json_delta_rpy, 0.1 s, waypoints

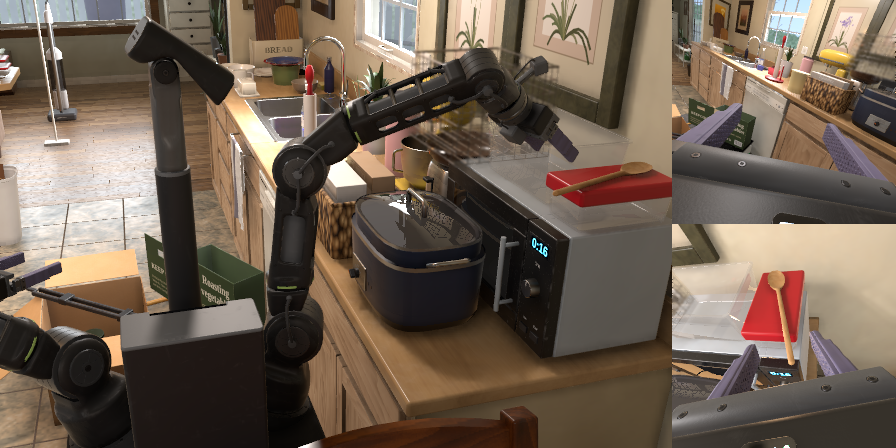R 51 -700 1406, 23 -75 -62, -95 -30 0, 70. L 464 287 1101, 70 -72 -7, -71 -70 5, 110. Camera -1059 48 1804, 88 -26 -40, -28 -96 0

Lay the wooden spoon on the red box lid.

{"right": {"position": {"x": -5.3, "y": 14.6, "z": 4.2}, "rotation": {"roll": 0.6, "pitch": 0.2, "yaw": 0.1}}, "left": {"position": {"x": 0.0, "y": -1.0, "z": 0.3}}}
